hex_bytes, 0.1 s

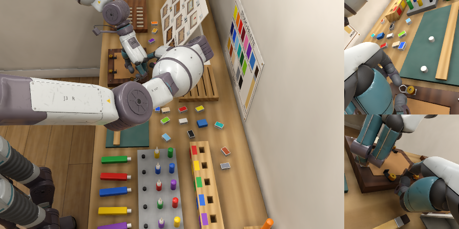R -10 976 1052, -17 98 13, -75 -22 63, 0, tips 44 96 117, 40 136 149, 7 50 80. L -110 949 1003, 1 100 -1, -70 2 72, 7, tips 24 -39 133, 27 -78 135, 9 -54 93. Base. Camera 988, 3 76 64, 100 -4 0

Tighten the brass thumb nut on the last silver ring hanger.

800800800800800800FFF8008008008008008008008008007F38097DF800800800F1D800800800800800800800800800800800800
